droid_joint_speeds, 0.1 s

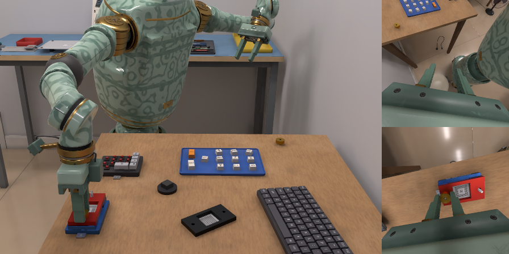R joints 87 72 -61 42 -139 111 79, 477 -712 46, -2 -3 -100, -56 83 -2, 24. L joints 75 62 -41 134 -96 94 -56, 399 147 177, -7 -65 -76, -99 10 0, 47. Torso joints 159. Base. Camera 1040 -1162 531, -51 76 -40, 83 55 0

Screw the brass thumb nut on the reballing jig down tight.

[-0.05, -0.06, 0.15, -0.07, -0.16, 0.08, 1.64, 0.87, 0.00, -0.01, 0.00, 0.00, 0.00, 0.00, 0.00, 0.57, 0.000, 0.000, 0.000, 0.00]
